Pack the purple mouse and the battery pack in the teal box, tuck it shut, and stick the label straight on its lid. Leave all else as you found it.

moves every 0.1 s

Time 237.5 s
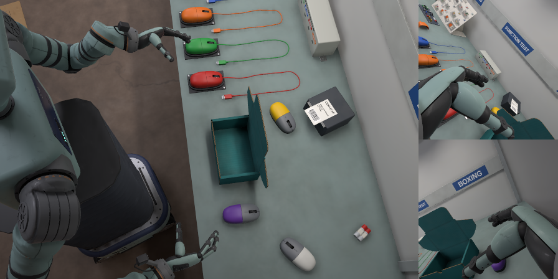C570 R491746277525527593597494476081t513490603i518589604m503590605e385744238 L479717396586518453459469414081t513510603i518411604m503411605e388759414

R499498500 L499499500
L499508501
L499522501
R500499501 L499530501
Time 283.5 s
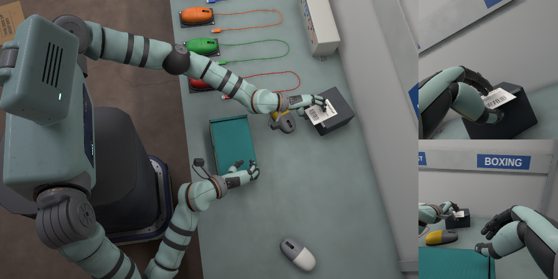C570 R527760326533564569594471482017t512524605i518553605m504553605e455763239 L587776373570568479429561465037t513485604i518436605m504436605e474739401

hold
hold
hold
L498494500t500496500i500504500m500505500
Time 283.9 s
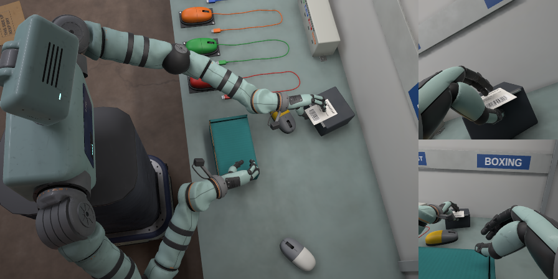C570 R527760326533564569594471482017t512524605i518553605m504553605e455763239 L587776373570568479429561465037t513485604i518436605m504436605e474739402

L497492500
L496492500t500496500i500504500
L497494500t500496500i500504500m500505500
L498495501i500504500
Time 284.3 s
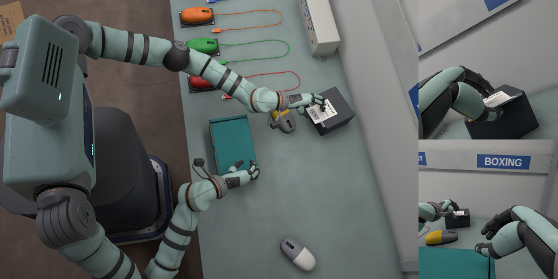C570 R527760326533564569594471482017t512524605i518553605m504553605e455763239 L587774373570568479429561465027t513481604i518441605m504441605e474739404

L498495500t500497500i500504500m500505500
L497495500t500496500i500504500m500505500
L497495500i500504500m500505500
Lt500496500i500504500m500505500
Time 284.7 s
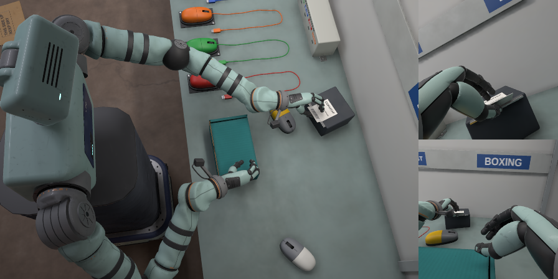C570 R527760326533564569594471482017t512524605i518553605m504553605e455763239 L586773373570569479429561465018t513477604i518446605m504448605e474739405

L498497500t500496500i500504500m500505500
L497497500t500496500i500504500m500505500
Lt500496500i500504500m500505500
L497497501t500496500i500505500m500505500
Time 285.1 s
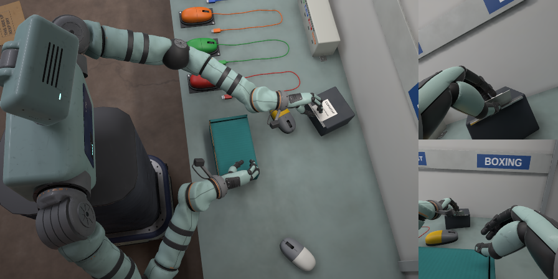C570 R527760326533564569594471482017t512524605i518553605m504553605e455763239 L586772373570568479429561465008t513473604i518451605m504454605e474739406

L498495501t500496500i500505500m500505500
L500489501t500496500i500505500e503493501
L501482502t500495500i500505500e504489504
L499475501t499495500e504489508
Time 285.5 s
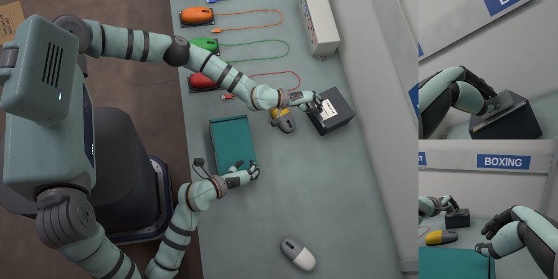C570 R527760326533564569594471482017t512524605i518553605m504553605e455763239 L586768373570568479429561465000t513469605i518456606m504458605e475737408

L496470499t500494500i500501500e502490512
L487468496500501499500t500497499i500503499m500502499e499493519
L476469492500502499500t501493497i499506498m500503498e495496525
L465480487500504498500t501490495i499509496m500505497e490504526
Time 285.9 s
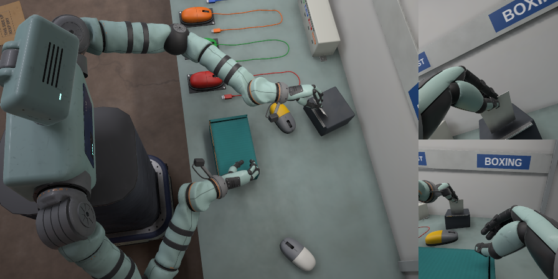C570 R527760326533564569594471482017t512524605i518553605m504553605e455763239 L581755371570568478429562466000t513468605i518457606m504458605e474734417

L457492483501505498500t501489496e486513524
L453497481501506498500t501488496m500505498e485516521
L453499481500507497500e484515518
L453500481500507497500i499507498e484515515
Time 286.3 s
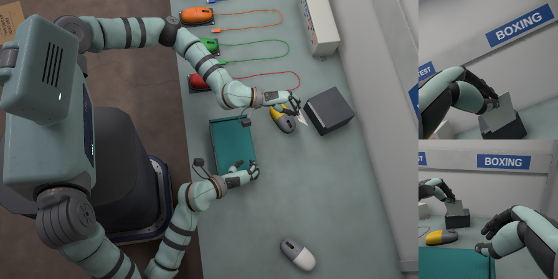C570 R527760326533564569594471482017t512524605i518553605m504553605e455763239 L562753363570566473429565473000t513467604i518458605m503459605e467740427

L452500481501506498500e485515512
L452500481501506498500e486514510
L453500481501507497500e486514508
L453500481500507497500e487514506
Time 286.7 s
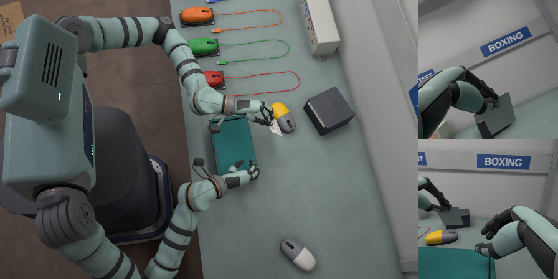C570 R527760326533564569594471482017t512524605i518553605m504553605e455763239 L541753355570564467429568481000t513467605i518459605m503459605e461746431

L453500481500507498500e487514504
L453499481501507498500e488514502
L456499482501506497500e489513500
L473499489
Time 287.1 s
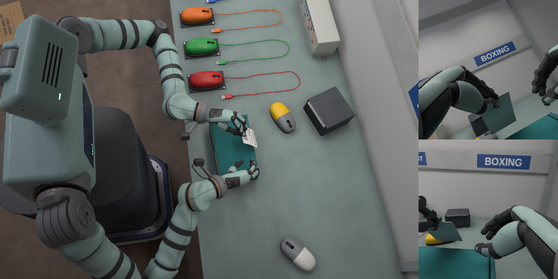C570 R527760326533564569594471482017t512524605i518553605m504553605e455763239 L522753347569562462430571488000t513467605i518459605m503459605e455752433

L490499496
hold
hold
hold
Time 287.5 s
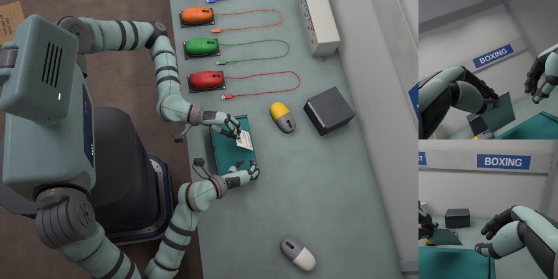C570 R527761326533564569594471482017t512524605i518553605m504553605e455763239 L519754346569561461430571489000t513467605i518459605m503459605e455753432

hold
L499499500
hold
hold
hold
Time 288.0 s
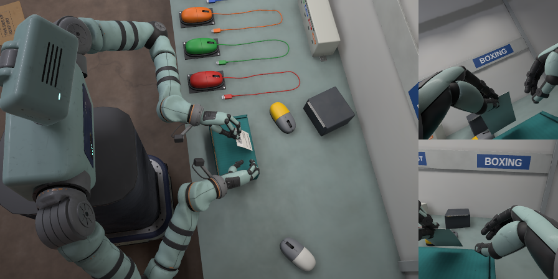C570 R527760326533564569594471482017t512524605i518553605m504553605e455763239 L519754346569561461430571488000t513467605i518459605m503459605e455753432

Rt500499500i500502500m500503501 L495504499502501493500
L491509499503502487500
L487511499503502489500
L486512498502502494500
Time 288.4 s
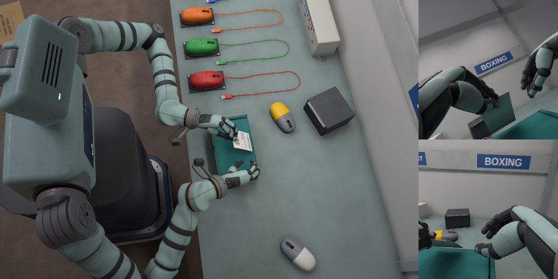C570 R527760326533564569594471482019t512524605i518555605m504556606e455763239 L516757345575553461440580492000t513467605i518459605m503459605e452756433

L488513498e494506500
R499500502500499500500 L489513498500500499500e495505499
R496505513500495500500 L491514499
R494510524500491500500 L492514499
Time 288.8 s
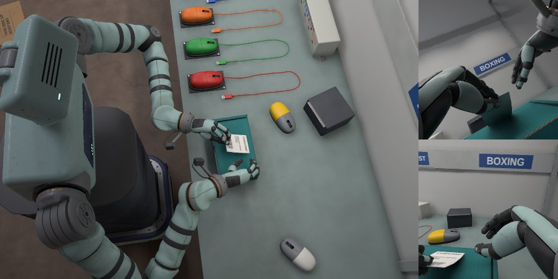C570 R526762329530564570595471486020t512524605i518555605m504556606e456763239 L512764344576552461442581493000t513467605i518459605m503459605e448759433

R493513529500489500500e511499509 L494514500
R493513529500489500500e512498509 L496513500
R495514522500493499500 L498508500
R496515515500496498500
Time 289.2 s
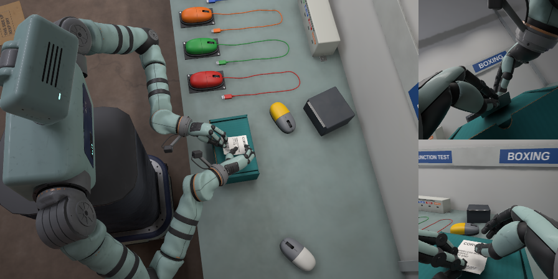C570 R524768341520564574596471499020t512524605i518555605m504556606e459764244 L510769344576552461442581493000t513467605i518459605m503459605e446761432

R497514508
R498512503
R499507500t499498500
R500504500499500500500
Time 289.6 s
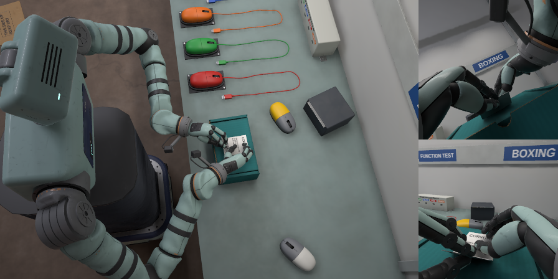C570 R523773343520564575595470501016t516527604i518555605m504556605e457766246 L511770344576552461442581493000t513468605i518459605m503460605e446761432

Rt495494501m499499500
Rt495493501
Rt494493501 L500499500
Rt493492501
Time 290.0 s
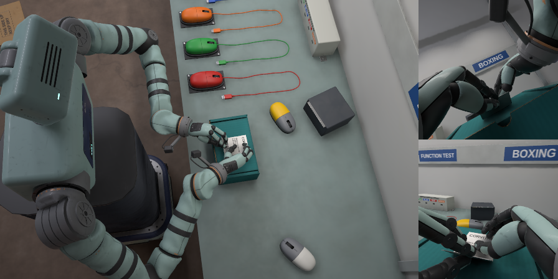C570 R523773343520564574595469501017t516527604i518555605m504556605e458766246 L511770344576552461442581493000t513468605i518458605m503460605e446761432

Rt493491501m499499500
Rt492491501 L499498500
Rt492490501 Lt501489496i499506497m501503498
Rt491489501m499499500 Lt500496498i499503499m500501499
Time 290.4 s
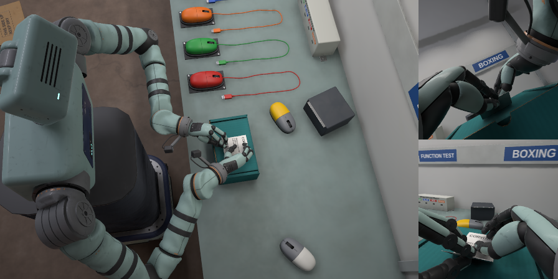C570 R523773343520564574595469501017t516526604i518555605m504556605e458766246 L511770344576552461442581493000t513468605i518458605m503460605e446761432

Lt500501500i500499500m500499500
Rt490488501m499499500
Rt490488501 Lt500502500i500498500m500498500
Rt489487501 Lt500502500i500496501m500497500
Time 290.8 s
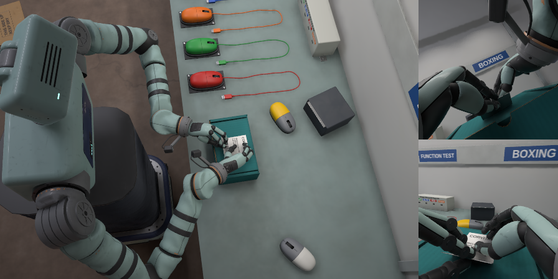C570 R523773343520564574595469501017t515526604i518555605m503556605e458766246 L511770344576552461442581493000t512471605i518459605m503459605e446761432

Lt500503500i500492501m500494500
Rt488486501 Lt500509499i500490499m500488500
R499504499499500500500t488486501 Lt501509499i500490500
Rt488485501 Lt500508499i500489500
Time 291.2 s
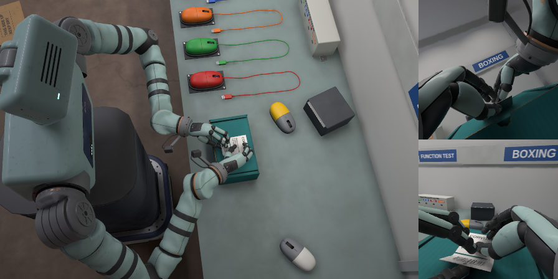C570 R523773343520564575595469501017t514526604i518555605m503555605e458766246 L511770344576552461442581493016t513478605i517452605m503448605e446761432

Lt500504499i500493500
Rt487484500m500499500
Lt500500499
Rt486483500 L497497500
